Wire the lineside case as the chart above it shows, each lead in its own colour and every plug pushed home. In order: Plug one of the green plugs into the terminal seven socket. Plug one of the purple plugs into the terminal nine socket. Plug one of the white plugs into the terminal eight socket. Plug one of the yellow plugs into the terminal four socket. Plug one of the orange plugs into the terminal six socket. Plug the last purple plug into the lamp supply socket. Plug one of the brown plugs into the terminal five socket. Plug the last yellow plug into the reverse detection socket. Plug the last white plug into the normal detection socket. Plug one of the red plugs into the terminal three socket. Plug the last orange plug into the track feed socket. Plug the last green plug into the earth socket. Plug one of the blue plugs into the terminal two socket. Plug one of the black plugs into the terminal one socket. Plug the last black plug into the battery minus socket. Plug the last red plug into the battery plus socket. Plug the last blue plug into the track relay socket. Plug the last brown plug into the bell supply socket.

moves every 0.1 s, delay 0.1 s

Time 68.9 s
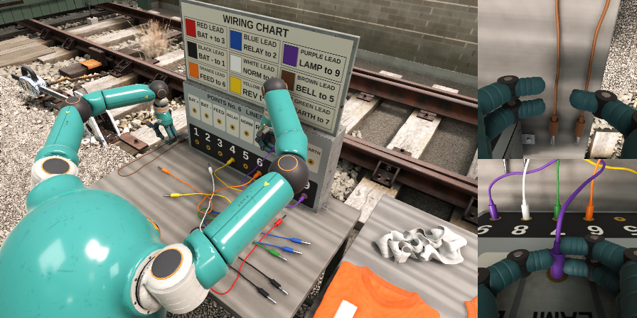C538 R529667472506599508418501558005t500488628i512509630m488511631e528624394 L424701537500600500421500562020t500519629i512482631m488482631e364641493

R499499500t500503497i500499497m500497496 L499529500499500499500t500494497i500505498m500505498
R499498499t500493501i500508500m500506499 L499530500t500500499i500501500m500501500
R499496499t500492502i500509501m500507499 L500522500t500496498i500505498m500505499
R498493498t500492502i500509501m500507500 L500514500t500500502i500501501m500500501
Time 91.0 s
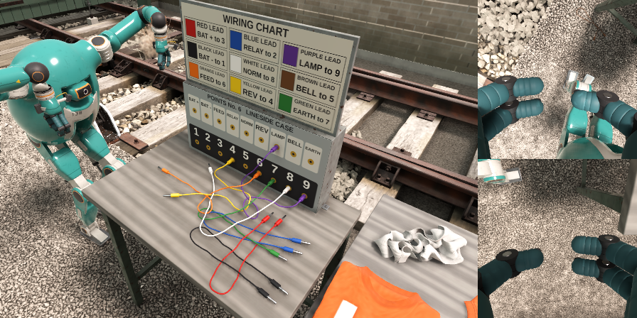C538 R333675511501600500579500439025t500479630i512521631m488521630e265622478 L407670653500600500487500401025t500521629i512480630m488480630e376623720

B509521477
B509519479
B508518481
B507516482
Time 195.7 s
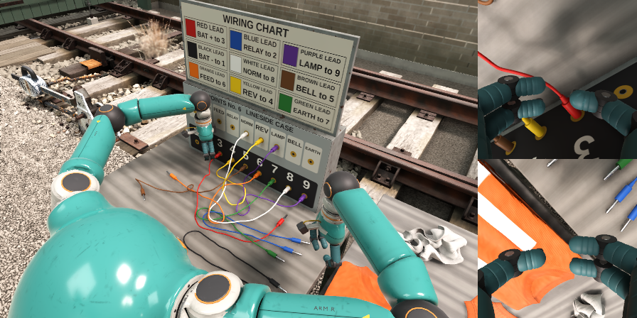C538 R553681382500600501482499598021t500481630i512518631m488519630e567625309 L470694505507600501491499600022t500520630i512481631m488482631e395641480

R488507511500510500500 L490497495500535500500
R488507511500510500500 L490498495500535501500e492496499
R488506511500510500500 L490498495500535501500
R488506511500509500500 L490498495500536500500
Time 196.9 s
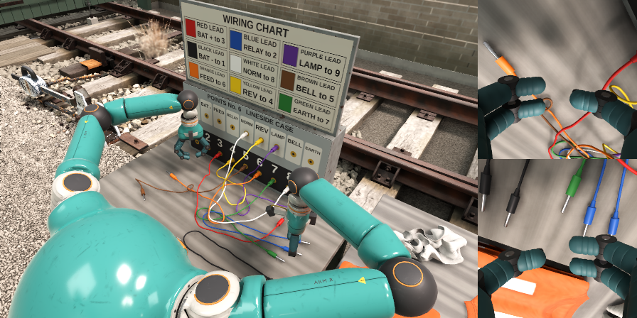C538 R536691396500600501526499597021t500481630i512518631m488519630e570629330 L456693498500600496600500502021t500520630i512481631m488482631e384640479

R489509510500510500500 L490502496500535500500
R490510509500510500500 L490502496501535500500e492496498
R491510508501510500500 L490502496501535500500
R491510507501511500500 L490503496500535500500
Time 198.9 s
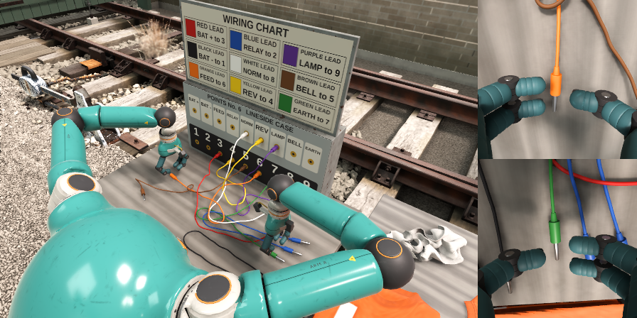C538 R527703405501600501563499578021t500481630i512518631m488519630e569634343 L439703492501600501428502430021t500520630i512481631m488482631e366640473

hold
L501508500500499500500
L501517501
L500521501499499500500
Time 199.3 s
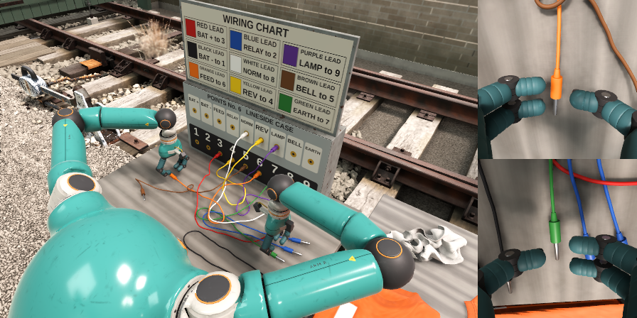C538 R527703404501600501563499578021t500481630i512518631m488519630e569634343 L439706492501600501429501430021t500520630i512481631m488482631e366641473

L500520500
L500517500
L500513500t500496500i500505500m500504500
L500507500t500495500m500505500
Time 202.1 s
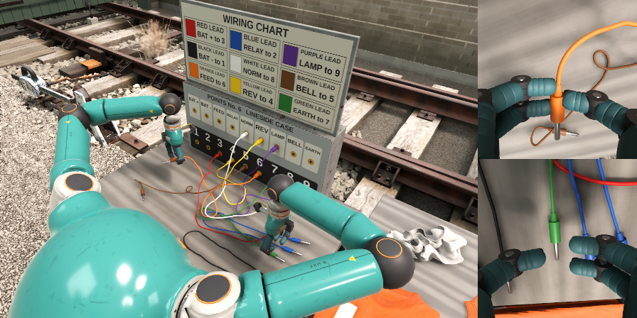C538 R527703405501600501563499578021t500481630i512518631m488519630e569634343 L444689492500600501560501420005t500512628i512492630m488489631e372637475

L508482499500465500500e510492502
L508482500500465500500e510494502
L509482501500465500500e510494502
L508484501500465501500e510495502
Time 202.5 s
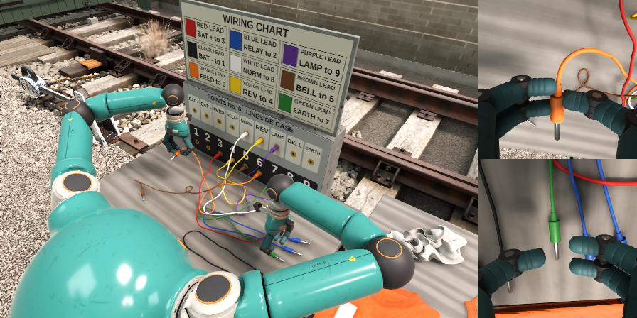C538 R527703405501600501563499578021t500481630i512518631m488519630e569634343 L448681491500600500590500456005t500512628i512492630m488489631e375635476

L509485500500465501500e511494502
L510485501501465500500
L510486501501465500500
L510486501500465500500
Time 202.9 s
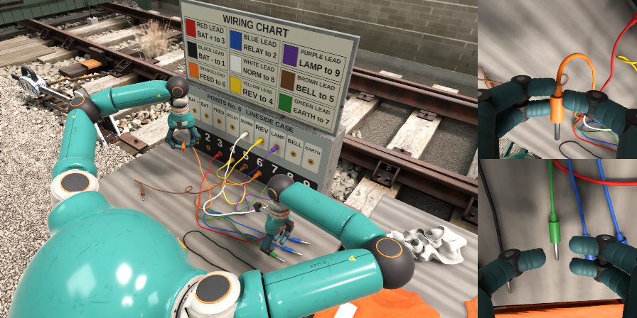C538 R527703405501600501563499578021t500481630i512518631m488519630e569634343 L452675492499600500600501508005t500512628i512492630m488489631e380632476

L510487502500465500500
L510488502500465500500
L510489502500465500500
L511490503501465500500
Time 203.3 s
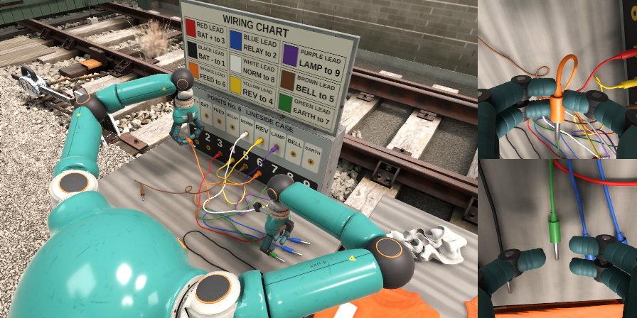C538 R527703405501600501563499578021t500481630i512518631m488519630e569634343 L456669492500600499582501558005t500512628i512492630m488489631e385630477

L510490503501465500500
L510491503500465500500
L510493504500465500500e512493500
L511494505501465500500e512492500
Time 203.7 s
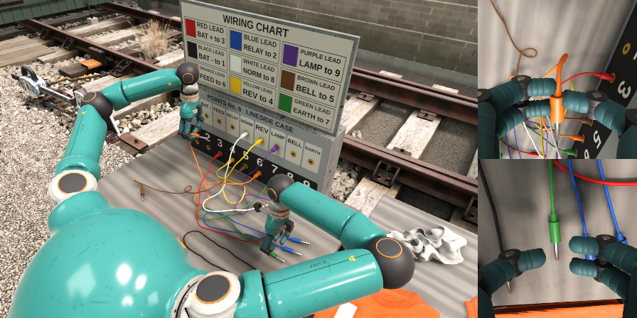C538 R527703405501600501563499578021t500481630i512518631m488519630e569634343 L461665494500600499540501592005t500512628i512492630m488489631e390628477

L510495505501465500500
L510497505500465500500
L510497506500465500500
L509499507500465501500
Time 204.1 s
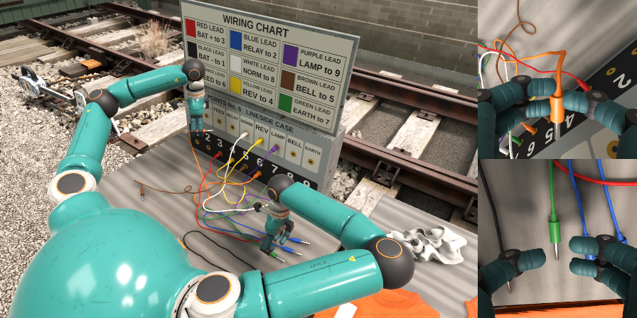C538 R527703405501600501563499578021t500481630i512518631m488519630e569634343 L466663496500600499481501598005t500512628i512492630m488489631e396626477

L509500507501466500500
L509502507501465500500
L509503508500466500500
L508504508500473500500
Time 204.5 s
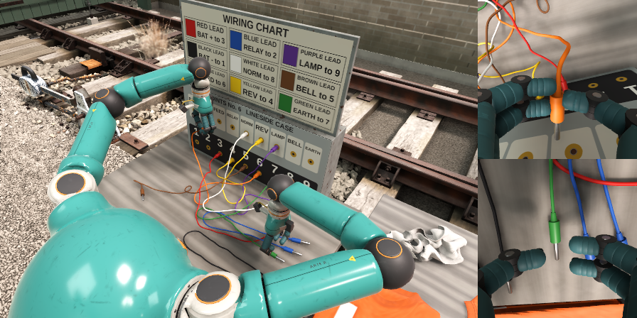C538 R527703404501600501563499578021t500481630i512518631m488519630e569634343 L469664499500600500439500579005t500512628i512492630m488489631e400625477

L506504507501480500500
L503503504501490500500
L501501501500497500500
hold
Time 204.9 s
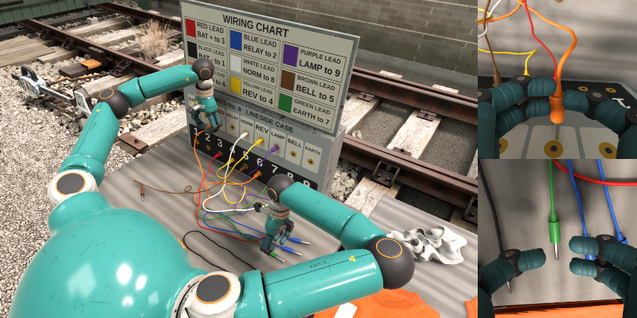C538 R527703405501600501563499578021t500481630i512518631m488519630e569634343 L471665502500600500421500561005t500512628i512492630m488489631e403626477

hold
L504499504500504500500
L507498509500507500500
L508500510
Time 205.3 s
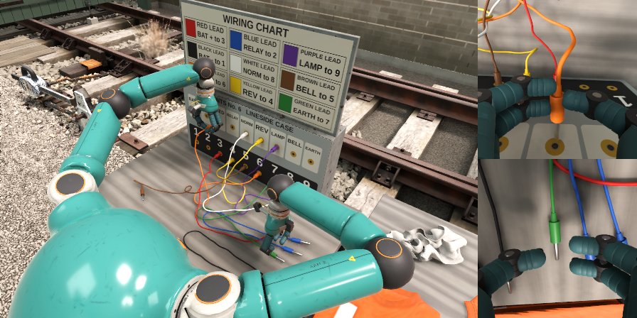C538 R527703404501600501563499578021t500481630i512518631m488519630e569634343 L473665503500600500423500564005t500512628i512492630m488489631e404626477

L507503509
L507502509502500499500
L508499510504500497500
L509499511505500496500
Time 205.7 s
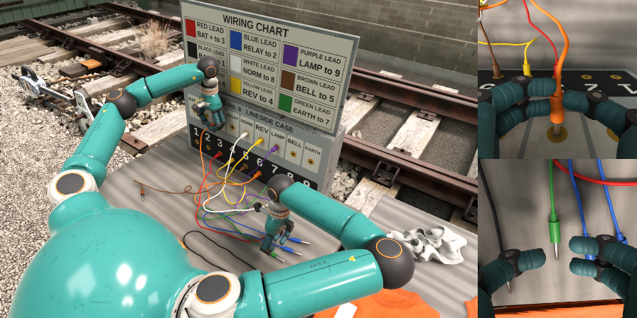C538 R527703404501600501563499578021t500481630i512518631m488519630e569634343 L476665507501600501425500566005t500512628i512492630m488489631e409626477

L510500513506500495500
L510500513
L509500512502500498500t500477482i500521486m500523484
L507500509
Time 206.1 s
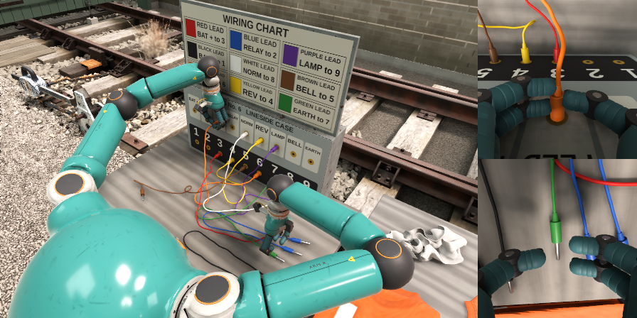C538 R527703404501600501563499578021t500481630i512518631m488519630e569634343 L479665511506600507425500566005t500512628i512491630m488489631e410626476

hold
L504500506
L501500503
L500500500500500500500
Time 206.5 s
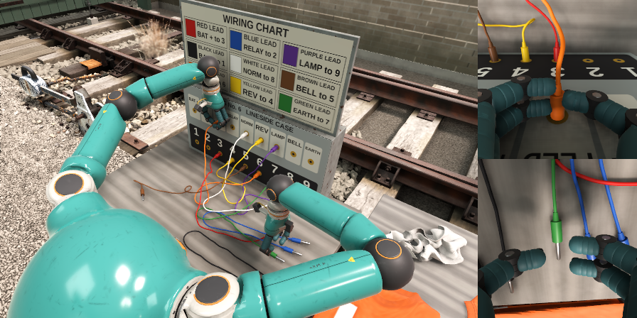C538 R527703404501600501563499578021t500481630i512518631m488519630e569634343 L479665511507599508425500566005t500512628i512492630m488489631e409626477

L499500499499500501500
hold
hold
hold
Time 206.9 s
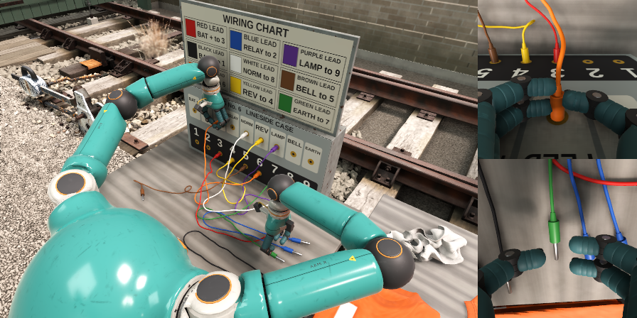C538 R527703405501600501563499578021t500481630i512518631m488519630e569634343 L479665511506600507425499566005t500512628i512492630m488489631e409626477

hold
hold
L499500499
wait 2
R495510502502499498500 Lt500479484i500518488m500520486
R491520504504499496500 L498499499t500489493i500507495m500510493
R492523503504499497500 L498498499t500503500i500495499m500497498
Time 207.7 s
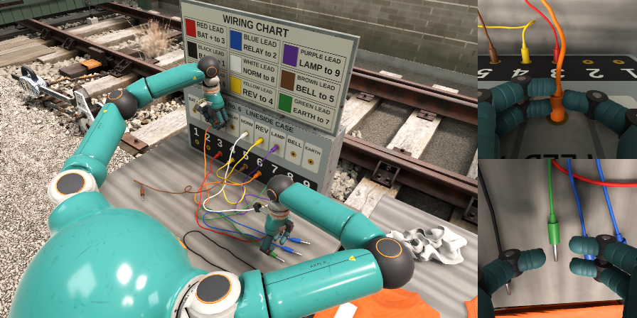C538 R527705405502600502563497578021t500481630i512518631m488519630e569635344 L479665511506600507425499566005t500512628i512492630m488489631e409626477

R496521502503499498500 L498496498t500508502i500490500m500493499
R498518500e499507505 L497493497t500508502i500490501m500493499
R499513500t500504500i500496500m500496500 L497492497t500507501m500494500
R500507500i500495500m500495500 Lt500502500i500497501m500498500
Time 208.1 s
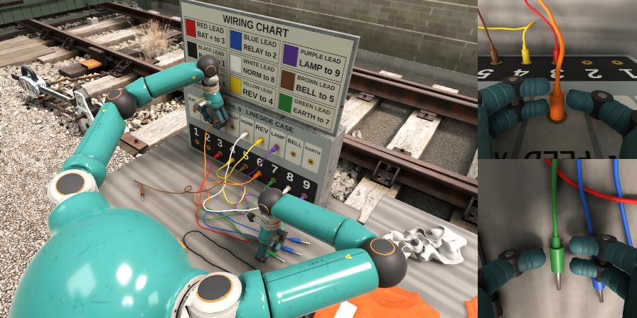C538 R524714406505600506561492578021t500481630i512518631m488519630e569640347 L478663510506600507425499566017t500518629i512484630m488484630e409625476

Rt500504500i500495500m500495500
Ri500495500m500495500 Lt500499500i500501500
Rt500502501i500495500m500495500
Rt500497501i500495500m500501500
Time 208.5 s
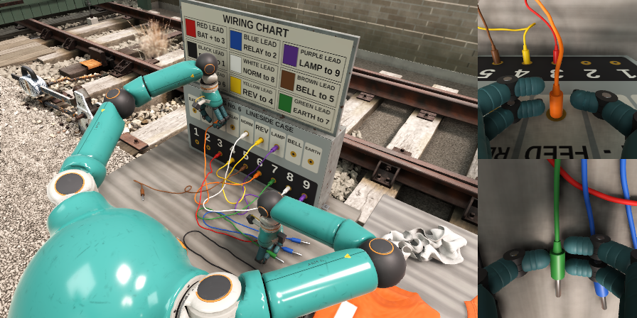C538 R524716406505600506561492578011t500485628i512512631m488513631e569640347 L477662510506600507425499566022t500520629i512481631m488481630e408625476

Ri500495500m500501500
Rt500503499i500496498m500495498
Rt500514493i500490493m500487493
Rt500522486i500483488m500480488 L500499500
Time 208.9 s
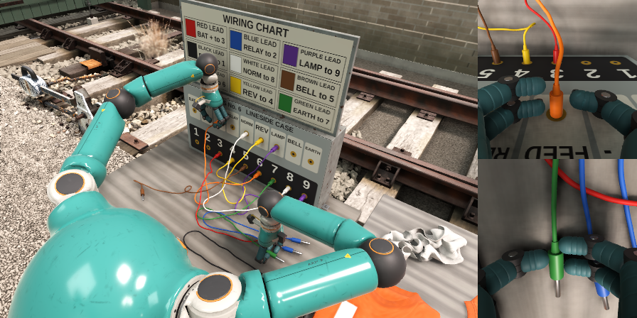C538 R524716406505600506561492578010t500484628i512509631m488513631e569640347 L478662510506600507425499566021t500520629i512482631m488481630e408625476

Rt500523483i500481486m500479486 L500499499500501500500
R500498500t500522484m500479487 L497497492499506500500
R500494500500499500500 L493495482499512501500
R500485501500495500500t500522484i500480487 L490496468499518501500
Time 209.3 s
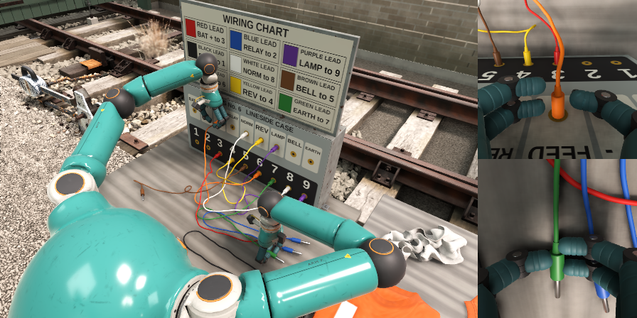C538 R524715406505600506561492579005t500488627i512508630m488511630e569640347 L477661507506600506430500571021t500520629i512482631m488481630e406625477

R501475501500489501500m500478486 L490500456498521501500e477497501
R503463504499481501500 L490504450498521501500
R505455509498475500500 L492507448499519501500
R507453513498473501500 L493510448498518502500
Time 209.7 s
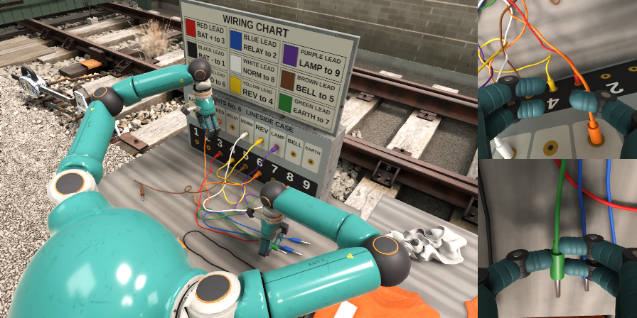C538 R525705407503600507547492588005t500488628i512508630m488511631e569635345 L473661490506600504451500587021t500520629i512482631m488481630e398624477

R509453517498473501500 L494511448498517502500
R511456520498472500500 L495511448499517501500
R513458523498472500500e493486514 L495512447499517501500
R514462525498471500500e492486516 L496513449499518502500e508499500
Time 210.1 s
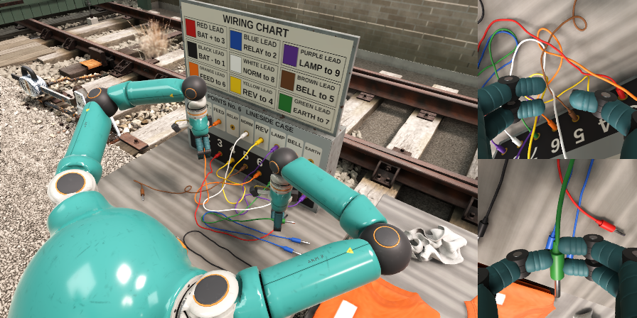C538 R529684414500600505507495600005t500488628i512508630m488511631e567628347 L470666467505600502476499597021t500520629i512482631m488481630e395625477

R516465528499470500500 L496513449498519502500
R518469531499470500500 L497513450499521502500
R520477532498469499500 L497513454499523502500
R521485533499468499500 L498508469499521502500
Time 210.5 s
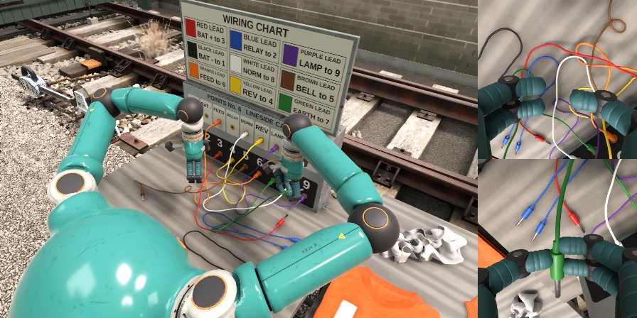C538 R536668427498600502464497593005t500488628i512508630m488511631e563623356 L468672444502600501506499600021t500520629i512482631m488481630e401625477

R522493532499468499500 L499505483499517501500
R519501526499474498500 L500502493499510501500
R513505519500482498500
R507504509501491499500 L500500500500500500500
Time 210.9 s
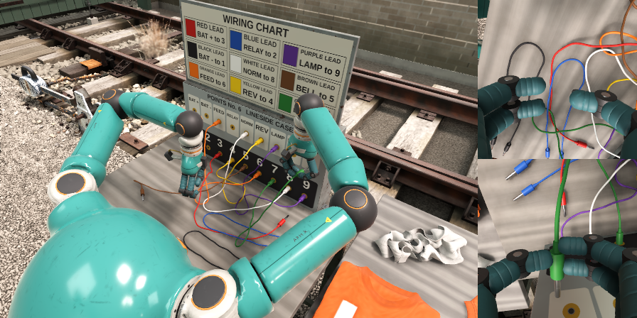C538 R546665441500600499425500566005t500488628i512508630m488511631e556625370 L468675435500600500531501595021t500520629i512482631m488481630e407626477

R503502502
hold
hold
L500500501
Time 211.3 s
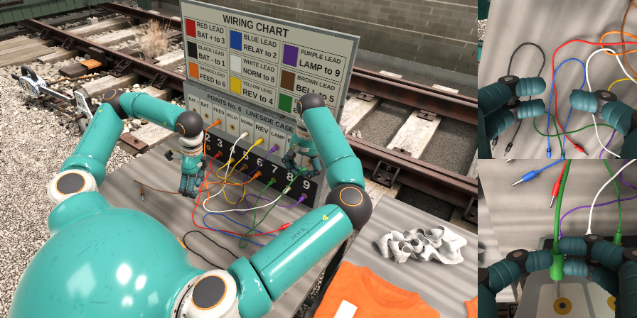C538 R547666442500600500421500562005t500488628i512508630m488511631e556625370 L468675435500600500531500595021t500520629i512482631m488481630e406626477

hold
hold
L501500501
hold
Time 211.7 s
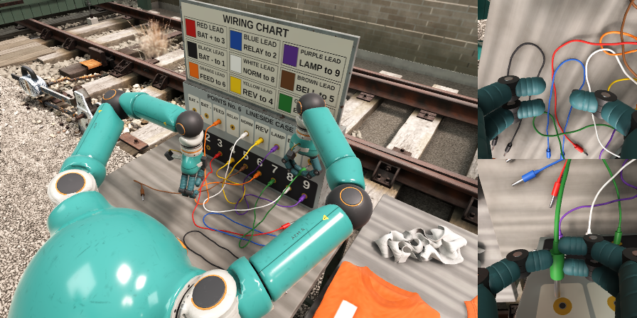C538 R547666442500600500421500562005t500488628i512508630m488511631e556625370 L468675435500600500531500595021t500520629i512482631m488481630e406626477

hold
hold
R504500507500498500500
R507501512500496500500e493499510
R507503512e493499510
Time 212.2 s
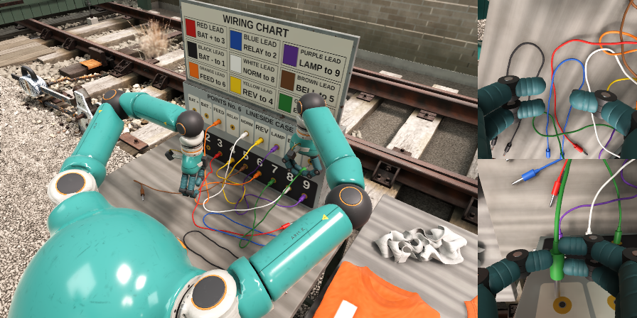C538 R548666444500600500420500560005t500488628i512508630m488511631e555625372 L468674435500600500531500595021t500520629i512482631m488481630e406626477

R507503510e494499509
R507501510502500498500
R508499510505500496500 L500499500
R509499511506500496500
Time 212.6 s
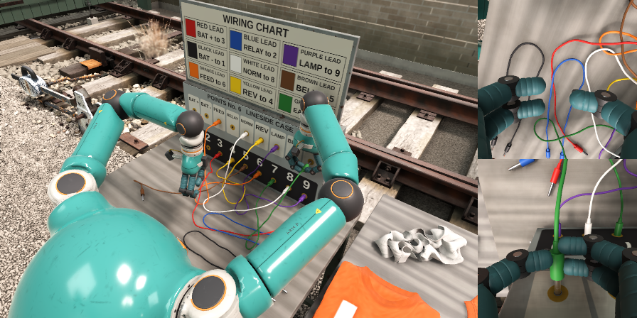C538 R551667448501600501419500559005t500488628i512508630m488511631e553625374 L468675435500600500531500595021t500520629i512482631m488481630e406626477

R510499513506500496500
R511500514504500497500
R510500512502500498500t500523483i500479486m500477485
R508500509
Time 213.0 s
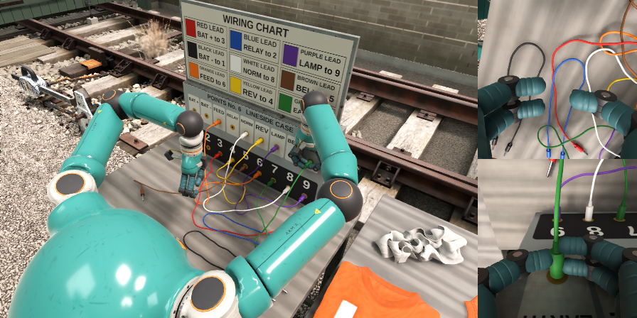C538 R554667452506599508419500559005t500488628i512508630m488511631e552625375 L468674435500600500531500595021t500520629i512482631m488481630e406626477

hold
R506501506
R503501503
R501501501500501501500
